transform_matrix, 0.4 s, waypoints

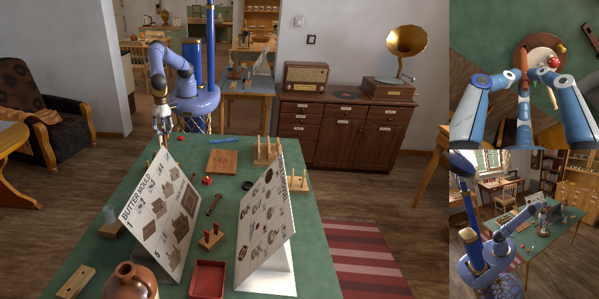R 644 13 189, 1 1 -100, 96 27 1, 11, tips 0 -13 146, 12 7 146, -12 6 146. Base. Camera 1868 427 801, -87 -8 -49, -10 100 1
matrix: -0.266 0.964 0.014 0.644 0.964 0.266 0.006 0.013 0.002 0.015 -1.000 0.189; gripper: 0.011; thumb: 0.000 -0.013 0.146; index: 0.012 0.007 0.146; middle: -0.012 0.006 0.146
base: 0.000 0.000 0.000

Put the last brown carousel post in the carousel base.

matrix: -0.266 0.963 0.043 0.644 0.964 0.266 0.008 0.014 -0.004 0.043 -0.999 0.166; gripper: 0.000; thumb: 0.000 -0.003 0.141; index: -0.002 0.001 0.138; middle: 0.001 -0.001 0.139
